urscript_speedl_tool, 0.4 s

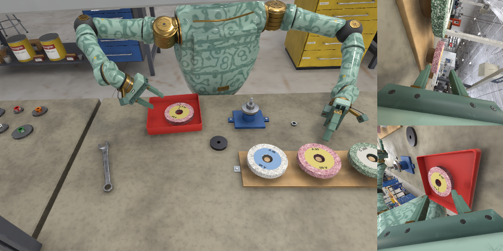R -167 572 722, 67 73 15, -71 68 -16, 55. L 439 604 539, -57 13 -81, -9 -99 -10, 46. Base. Camera 678, -4 71 71, 100 6 0

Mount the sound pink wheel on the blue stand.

speedl(in_tool([0.000, 0.000, 0.000, 0.00, 0.00, 0.00]), a=5) # right
rq_move(128) # right
speedl(in_tool([-0.004, -0.011, 0.134, -0.09, -0.01, 0.00]), a=5) # left
rq_move(148) # left
set_base([0.000, 0.000, 0.000])
